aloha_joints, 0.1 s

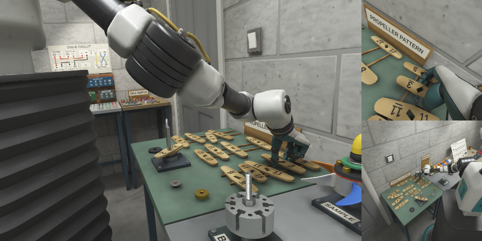R joints -11 49 73 43 -30 35, 365 -602 24, 13 17 -98, 80 -61 0, 32, tips 15 24 124, 24 71 125, 7 71 125, -10 40 60, -21 40 54. Torso joints 460. Base. Camera -356 -632 322, 88 43 -22, 42 -90 -7
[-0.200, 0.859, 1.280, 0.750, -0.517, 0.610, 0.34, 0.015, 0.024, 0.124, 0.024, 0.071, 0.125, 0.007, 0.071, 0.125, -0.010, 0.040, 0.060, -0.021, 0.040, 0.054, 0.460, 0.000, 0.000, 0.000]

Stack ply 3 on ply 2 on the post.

[-0.252, 0.928, 1.377, 0.945, -0.526, 0.401, 0.18, 0.016, 0.041, 0.120, 0.022, 0.063, 0.123, 0.006, 0.063, 0.123, -0.010, 0.040, 0.058, -0.021, 0.040, 0.053, 0.460, 0.000, 0.000, 0.000]
